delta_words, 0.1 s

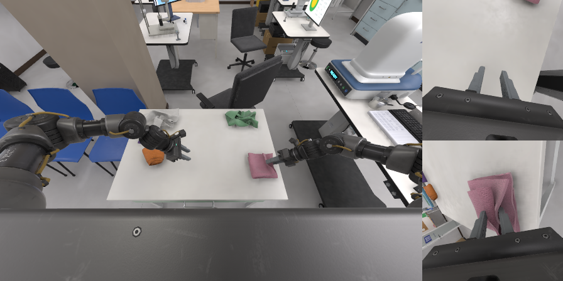R 314 695 301, -64 77 3, 77 64 3, 26. L -116 624 311, 51 86 8, 16 0 -99, 34. Base. Camera 1543, 0 85 53, 100 0 0

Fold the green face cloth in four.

R right 4 up 12 L right 0 B500500500
